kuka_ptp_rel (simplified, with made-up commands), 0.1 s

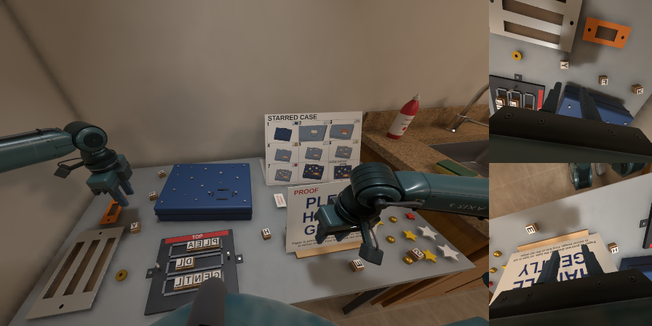R joints 80 76 -91 142 -105 83 68, 300 -260 133, 9 0 -100, 3 100 0, 42. L joints 98 50 -107 89 96 -78 -53, 510 285 144, 0 -1 -100, 100 -1 0, 35. Torso joints 410. Base. Camera 114 -14 550, 77 -12 -62, -16 -99 0

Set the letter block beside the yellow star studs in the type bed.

R: PTP_REL {A1 -0.94, A2 4.78, A3 0.28, A4 -1.69, A5 0.68, A6 -0.95, A7 1.71}
L: PTP_REL {A1 -0.03, A2 -0.04, A3 0.00, A4 -0.09, A5 0.02, A6 0.01, A7 -0.06}
